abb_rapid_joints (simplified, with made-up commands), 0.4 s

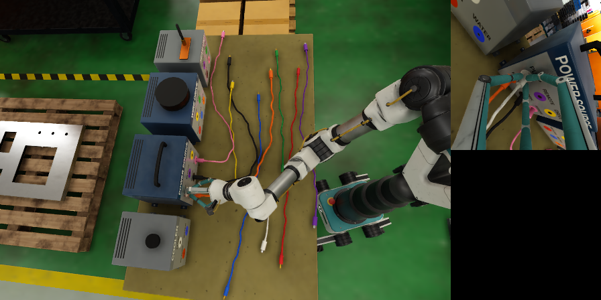R joints 27 6 -27 94 -23 -80 107, 737 -207 126, 73 -32 -61, -4 -91 42, 10, tips 0 -13 198, 5 3 196, -14 7 199. Torso joints 409. Base. Camera 541 16 1089, 2 -34 -94, -96 27 -12
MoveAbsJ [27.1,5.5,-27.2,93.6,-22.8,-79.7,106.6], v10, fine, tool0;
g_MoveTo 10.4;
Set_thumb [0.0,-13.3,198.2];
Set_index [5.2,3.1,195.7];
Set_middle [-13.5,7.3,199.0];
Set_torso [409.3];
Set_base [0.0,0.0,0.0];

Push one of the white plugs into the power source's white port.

MoveAbsJ [26.8,5.3,-27.2,94.8,-23.2,-80.6,106.3], v20, fine, tool0;
g_MoveTo 13.8;
Set_thumb [0.0,-15.5,198.3];
Set_index [6.3,3.7,195.9];
Set_middle [-14.9,7.7,199.1];
Set_base [0.1,0.0,0.0];
